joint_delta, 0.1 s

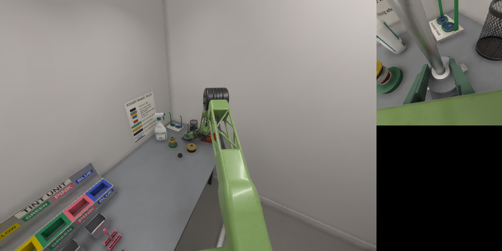R joints 4 62 93 123 45 23, 1085 68 48, 68 54 -50, 62 -78 0, 45. Torso joints 728. Head -7 33. Camera 28 184 851, 83 -10 -55, -12 -99 0

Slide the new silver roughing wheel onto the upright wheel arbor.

R500501498499498501508
